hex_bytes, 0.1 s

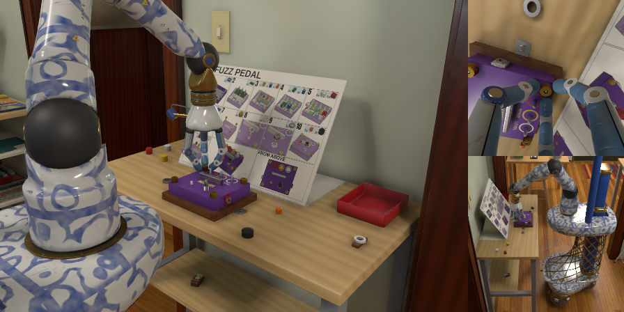R -70 371 985, 0 100 0, 81 0 59, 22, tips 0 -19 147, 16 10 147, -16 10 147. Base. Camera 432, 0 34 94, 100 0 0

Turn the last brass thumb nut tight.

8018017C4800800800D95800800800800800800800800800800800800
